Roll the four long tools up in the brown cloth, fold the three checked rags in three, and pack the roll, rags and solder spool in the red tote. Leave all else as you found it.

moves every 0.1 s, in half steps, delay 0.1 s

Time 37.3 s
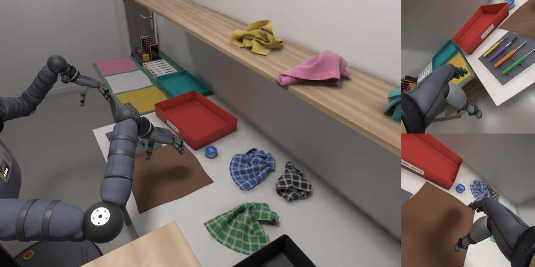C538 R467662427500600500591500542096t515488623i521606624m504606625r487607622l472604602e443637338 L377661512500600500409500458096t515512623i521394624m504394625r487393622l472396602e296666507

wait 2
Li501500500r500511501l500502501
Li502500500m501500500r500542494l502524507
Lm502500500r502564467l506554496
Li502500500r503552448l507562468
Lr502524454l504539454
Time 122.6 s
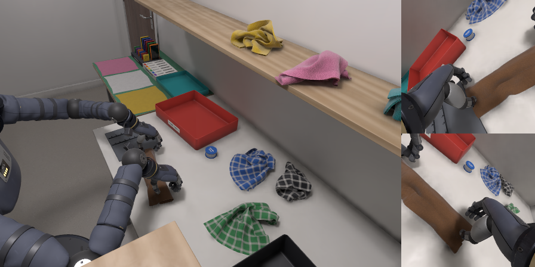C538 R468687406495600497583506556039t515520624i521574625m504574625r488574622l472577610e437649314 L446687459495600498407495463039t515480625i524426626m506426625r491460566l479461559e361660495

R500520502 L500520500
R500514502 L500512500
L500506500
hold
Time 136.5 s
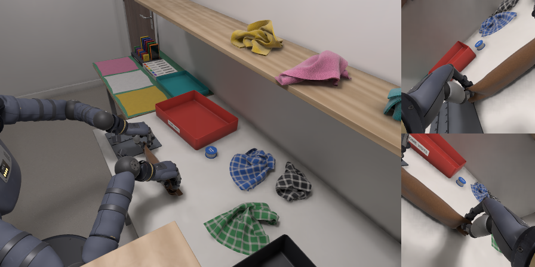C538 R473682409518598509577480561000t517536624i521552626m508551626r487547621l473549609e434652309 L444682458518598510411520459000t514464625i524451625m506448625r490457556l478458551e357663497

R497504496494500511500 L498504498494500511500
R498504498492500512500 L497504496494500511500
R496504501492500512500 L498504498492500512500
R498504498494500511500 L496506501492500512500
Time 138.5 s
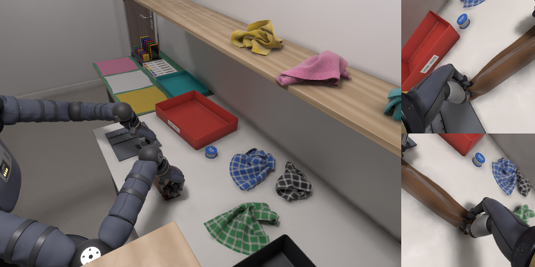C538 R470690407480597488576523560000t517536624i521552626m508551626r487547621l473549609e439649321 L441690456480597488412477459000t514464625i524452625m506448625r490457556l478458551e364662492

hold
hold
R500500500498500502500
R502500502497500505500 L502498502498500502500
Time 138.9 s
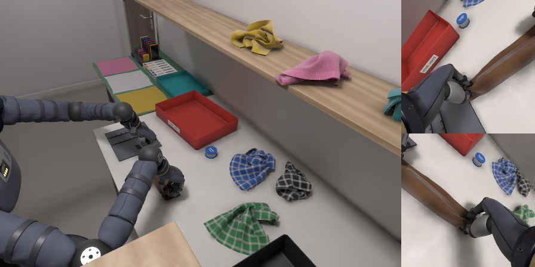C538 R470690407480597488576523560000t517536624i521552626m508551626r487547621l473549609e439649321 L442690456479597488412476459000t514464625i524452625m506448625r490457556l478458551e364662492

R505498503497500507500 L505498503497500507500
R507498503495500507500 L507498503496500509500
R507498503496500509500 L507498503494500509500
R509498504494500509500 L507498505494500509500
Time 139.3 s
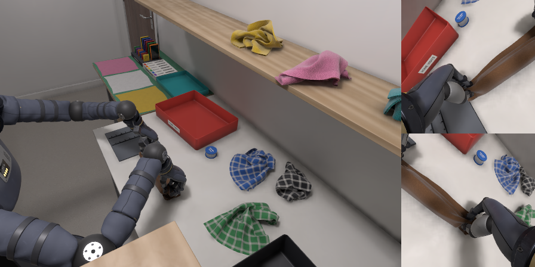C538 R471690407475596485575529559000t517536624i521552626m508550626r487547621l473549609e439648324 L442690457474595485414470459000t513464625i524452625m506448625r490457556l478458551e365661491

R509498506494500509500 L507498507496500509500
R509500504494500509500 L507500505494500509500
R507500505496500509500 L509500504494500509500
R509500504494500509500 L509500504496500509500
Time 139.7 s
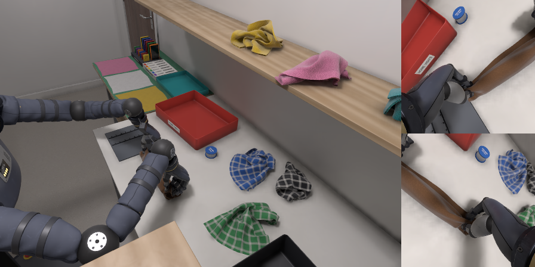C538 R473690408468593481572537558000t517536624i521552626m508550626r487547621l473549609e440647329 L444689458467592481416462461000t513464625i524452625m506449625r490457556l478458551e368659490

R509500504494500511500 L509500504496500509500
R509500504494500509500 L509502506494500511500
R509502506494500509500 L509504506494500511500
R509504506496500509500 L509504504494500509500
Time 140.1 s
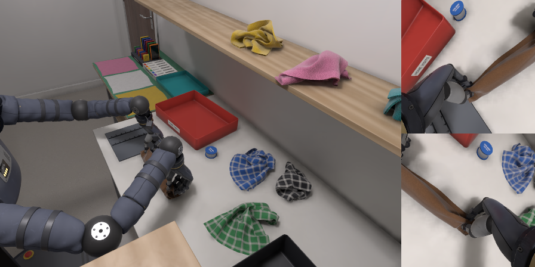C538 R474689409461589476569546556000t517536624i521552626m508550626r487547621l473549609e441645335 L446690459460589477419454463000t513464625i524452625m506449625r490457556l478458551e371657487

R509504504496500509500 L507502505495500507500
R507504505496500509500 L507502505495500507500
R505504505495500507500 L507504505495500507500
R505504503497500505500 L507504505497500507500
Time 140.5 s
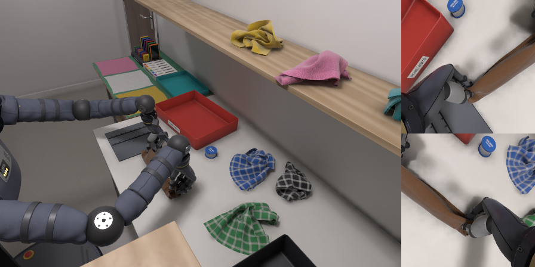C538 R476690410454585473566552554000t517536624i521551626m508550626r487547621l473549609e441644341 L447690460455585473422448465000t513464625i524452625m506449625r490457556l478458551e374656485

R504502501497500505500 L505502503499500504500
R502500502 L502502502498500502500
hold
R502500500 L500500500
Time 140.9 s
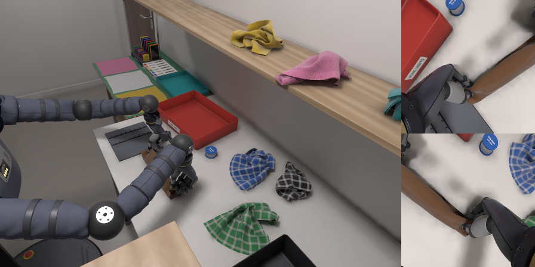C538 R476691411452583472564555553000t517536624i521551626m508550626r487547621l473549609e441644344 L448691460452583472424445466000t513464625i524452625m506449625r490457556l478458551e376655484

hold
hold
Rt503538480 L500498500i493518491
R500498500t502530486i498485493m496493496r500505501l499504501 Lt506468485i495512494m499511492r500501501l500500501
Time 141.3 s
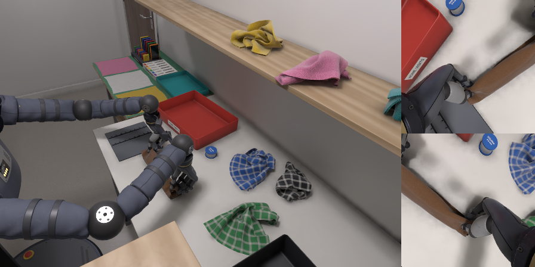C538 R477691411452583472564555553000t517536625i521551626m508550626r487547621l473549609e441644344 L448691460452583472424445466000t513464625i524452625m506449625r490457556l478458551e376655484

R500496500t499509496i500502499m497505499r499515502l498513502 L500496500t503490495i500493501m500496498r500502504
R500494500t499490500i501517500m498516500r500523501l500520501 L500496502t502510500i501480501m499483500r500501506l501503506
R502494502t500484500i503517499m499520500r500518500l500519500 L502494502t502516500i502479499m497481501r500502508l501502505
R502494502t499481501i503518499m499518500r501508499l501512499 L502492502t501520501i501481498m498482501
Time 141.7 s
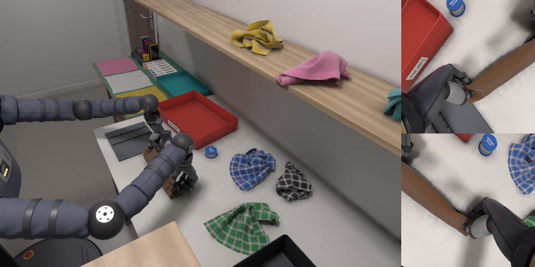C538 R477690411452583472564555553011t516535623i520560626m505560625r487564623l471564610e441643344 L448690460452583472424445466010t515465623i524440626m507438624r490458560l479460555e376654484

R500492502t499490500i501508499m499509500r500505499l501507499 L502492500t500510500i500492499m499493500l500500502
R500492500t500498500i501502500m500503500 L500494500t500502500m500499500r500500502l500500502
R500492500m500499500 L500492500i500501501
R502492502 L502492502l500500502
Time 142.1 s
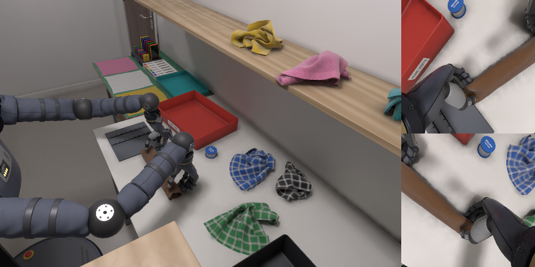C538 R477688411452583472564555553036t515521624i521572625m504572625r487571622l473574609e441642345 L449689460452583472424445466036t515479624i524428625m506427625r490460565l479461558e377653483

L502494502
Li500501500
hold
hold
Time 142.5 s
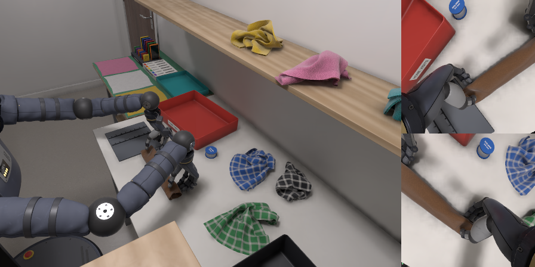C538 R478688411452583472564555553035t515522624i521571625m504571625r487572622l473574609e441642345 L449687461452583472424445466035t515478624i524428625m506428625r490460566l478461560e377653483

R505484503 L505486503
R511470506 L511470506
R509462506503500495500 L509462506503500495500
R505464503506500491500 L504464501506500491500e498482513
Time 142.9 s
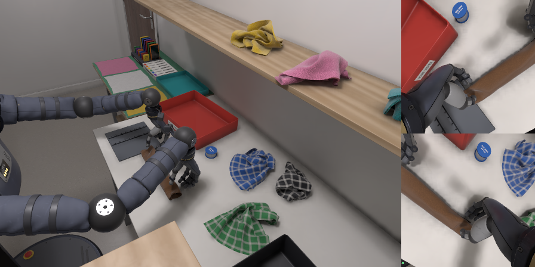C538 R479683412453583472565555553035t515522624i521571625m504571625r487572622l473574609e441640347 L451683462453583472424445466035t515478624i524429625m506428625r490460566l478461560e378650483

R502466498508500486500 L500466500510500486500
R497470496509500482500 L498470498509500484500
R497474496511500482500e504494457 L497474496509500482500
R497476496511500484500 L496476499511500482500
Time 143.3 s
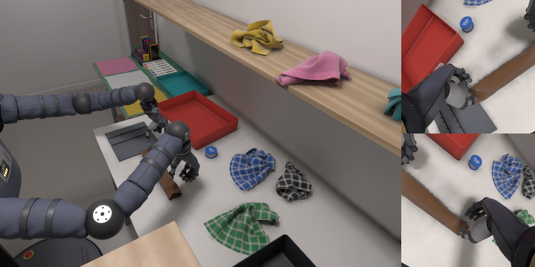C538 R480677412463590477570543557035t515522624i521571625m504571625r487572622l473574609e442638342 L451676462462590478418456462035t515478624i524429625m506428625r490460566l478461560e377648486

R497476494511500484500 L495478497511500482500
R495480495511500482500 L495480497509500482500
R495482495509500482500 L493484497509500484500
R497484493509500484500 L493486497511500484500
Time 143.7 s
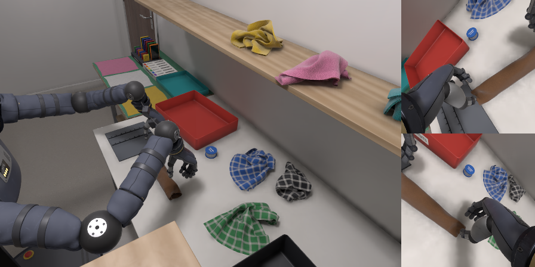C538 R479672412476596485575528560035t515522624i521571625m504571625r487572622l473574609e442638333 L451672462475596485413471459035t515478624i524429625m506428625r490460566l478461560e373649490

R496490491509500484500 L493488497509500484500
R496494491509500484500 L493490495507500484500
R495494493508500486500 L493494495508500486500
R495496495506500491500 L493498497506500491500
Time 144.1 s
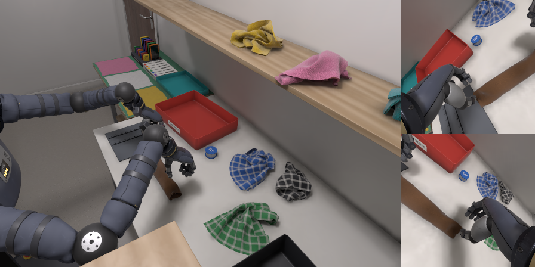C538 R479670410488599492578515561035t515522624i521571625m504571625r487572622l473574609e442639325 L450670461487599492411485458035t515478624i524429625m506428625r490460566l478461560e370650493

R497498496505500493500 L496500499505500493500
R499500496503500495500 L498500498503500495500
L498498498502500498500
hold
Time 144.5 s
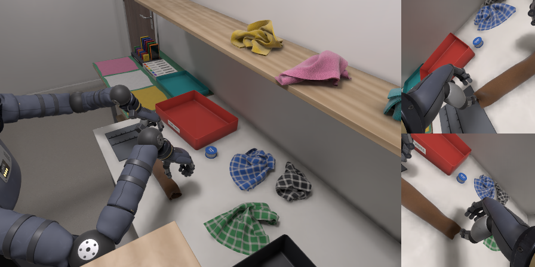C538 R479669409493600495578509561035t515522624i521571625m504571625r487572622l473574609e441640322 L449670461492600496410491457035t515478624i524429625m506428625r490460566l478461560e369651494

hold
L500500500
B501500499
B507500494
B518500485
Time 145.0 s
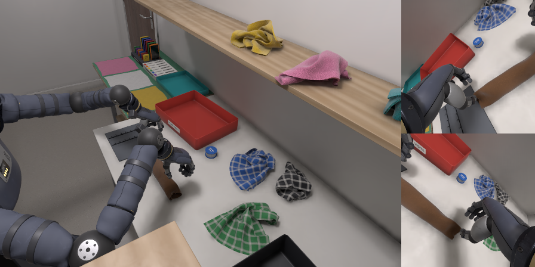C538 R479669409493600495579509561035t515522624i521571625m504571625r487572622l473574609e441640322 L449669461492600496410491458035t515478624i524429625m506428625r490460566l478461560e369651494

R504502499500500500500 B531499474
L508506500 B543499464
R506506497 L508504499 B552498457
L504502499500502500500 B558498452
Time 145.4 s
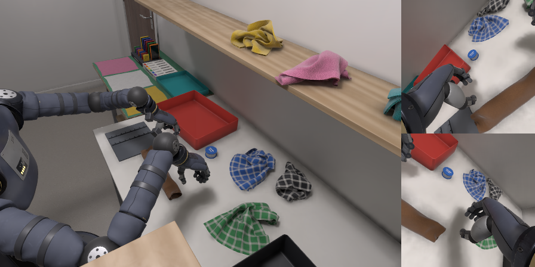C538 R495669401493600496584508554035t515522624i521571625m504571625r487572622l473574609e448640318 L470669455492600496407491466035t515478624i524429625m506428625r490460566l478461560e389651495

R502500498 L502500498 B561497450
B561497450
B558497452
B552498458
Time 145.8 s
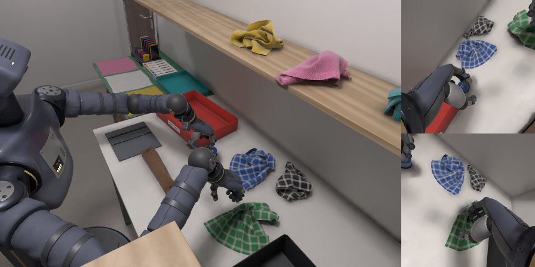C538 R522670383492600497591509540035t515522624i521571625m504571625r487572622l473574609e462640308 L506670440492600497402491482035t515478624i524429625m506428625r490460566l478461560e430651492

B544498465
B534499473
L494496501 B521499483
R494496503 L494496503 B508500494
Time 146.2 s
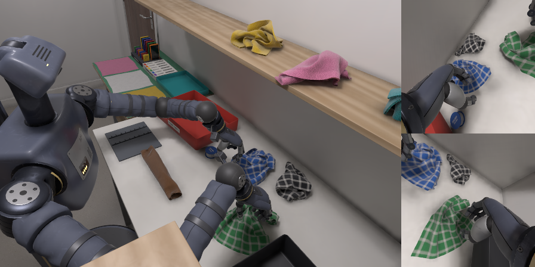C538 R538670369491600498595509531035t515522624i521571625m504571625r487572622l473574609e472640300 L528670427491600499401491491035t515478624i524429625m506428625r490460566l478461560e461651486

hold
hold
hold
R504504499
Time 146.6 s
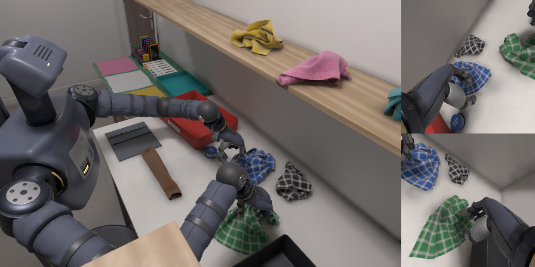C538 R538669369492600498595508531035t515522624i521571625m504571625r487572622l473574609e473640299 L528669427492600498401492492035t515478624i524429625m506428625r490460566l478461560e464651486

hold
hold
hold
R502500498500496500500t500501500i500501500r500497500l500496500 L497500493i500501500
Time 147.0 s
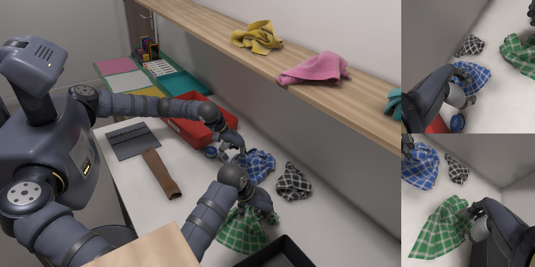C538 R538669369492600498595509531035t515522624i521571625m504571625r487572622l473574609e473640299 L528669427492600498401492492035t515478624i524429625m506428625r490460566l478461560e464651486

R505500493500490500500t501510498i499496499m500498499 L497500484500498500500t500490498i499505499m500505499r500500499l501500499
R506500489502486500500t500503500i500498500m500497500l500497500 L493500475t500497500i500503500m500503500r500501500l501500500
R508500488502482498500t500508499i500496500m500498500 L490500467502496498500t500492499i500504499m500504499r500500499
R510502488502478498500t501519495i500490498m500495499 L489500461502496498500t502481495i499510498m500509497r500500497l500500498
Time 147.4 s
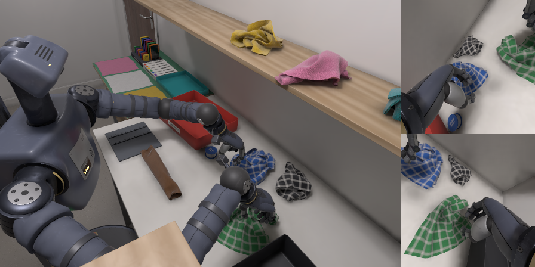C538 R539669367492600498592508539027t516527623i521569625m504569625r487569621l473571609e472641298 L527669423492600498401492491026t515473623i523432625m506431625r490460566l479461559e465652484

R510502486502476498500t500501500i500500501m500499500 L488500459500496498500t500498500i500502500m500502500r500499500l500501500
R510502486502474498500t501509497i500495499m500496499 L488502457500494498500t501491498i499505499m500506499r500500498l500500498
R510502486502474498500t499487503i500505501m500501501 L488502457t499513503i501494501m500495502r500500502l500500502
R510504486500476500500 L488502457500494500500l500500501
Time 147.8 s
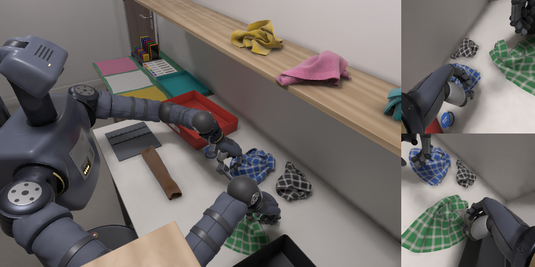C538 R542670364494600498583506556014t516536622i521564624m504566624r487569621l473571609e471641296 L525670414494600499401494487011t516464622i523438624m506437624r490460564l479461558e467652477

R510504488500476500500i500504501 L488502457502494498500i501495501
R510504490502474498500 L486502458502494498500e511488473
R510504488502474498500 L486502458500494498500e514474479
R510506488502476498500 L486504458500494498500e514470479
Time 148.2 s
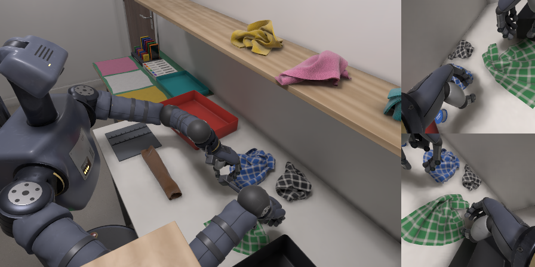C538 R544671361496600497571505571027t515526624i521568625m504567625r487569621l473571609e471642296 L522670404495600499402495482027t515474624i524432625m506432625r490460566l479461559e470651470

R510506490502476498500 L486504458500494498500e512472479
R508506490502474498500 L486504460500494498500e512474475
R508506490502474500500 L486506460502494500500e511472473
R508508490502476500500 L486506458502494500500e511472470
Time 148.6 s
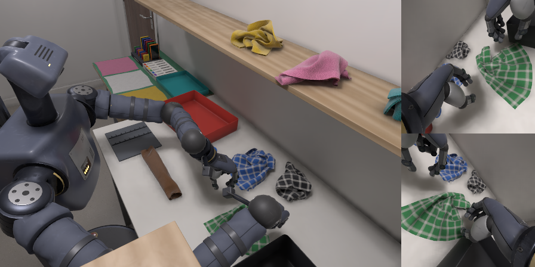C538 R546672359498600498556503583027t515526624i521568625m504567625r487569621l473571609e471642297 L519671395497600499403496477027t515474624i524432625m506432625r490460566l479461559e473645465

R508508490502476498500 L486506458500494498500e510472468
R508508490500474498500 L486506460500494498500e508474468
R508508490500474498500 L486508460500494498500e507474464
R509512492502476498500 L487514462500494498500e506474466
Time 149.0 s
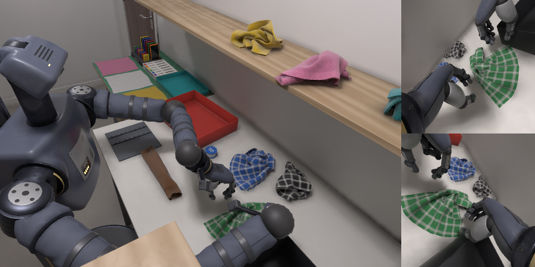C538 R548674357499600498539502592027t515526624i521568625m504567625r487569621l473571609e473643300 L516673386498600499404498473027t515474624i524432625m506432625r490460566l479461559e475639458

R509516492502476500500 L485520464502492498500e504478467
R509520494502476500500 L488522470502492498500e502480469
R509522492502478500500 L491526475500494498500e501484475
R507522493500482500500 L492524481500496500500e500494480
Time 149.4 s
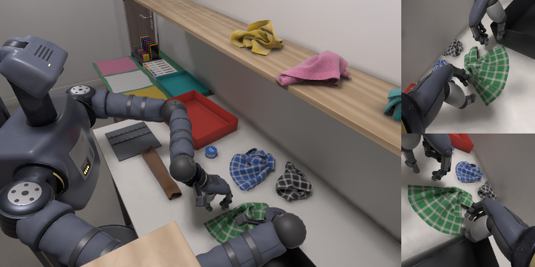C538 R550678355500600500521500598027t515526624i521568625m504567625r487569621l473571609e475643305 L513677378500600500405500467027t515474624i524432625m506432625r490460566l479461559e476634451

R505520495500486500500 L493520485500496500500
R504514497500488500500 L496514489
R503510495500492500500 L497512493
R503508495t497498501
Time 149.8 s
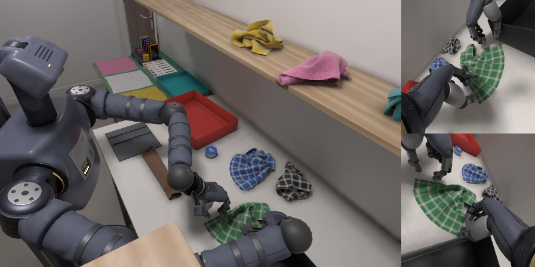C538 R551681355500600500510500599026t517527624i521568625m504567625r487569621l473571609e477643309 L512681376500600500406500465027t515474624i524432625m506432625r490460566l479461559e476634447

L502504498
Rt496497501
hold
R501502496t496497500
R500496498t496497499 L502506500
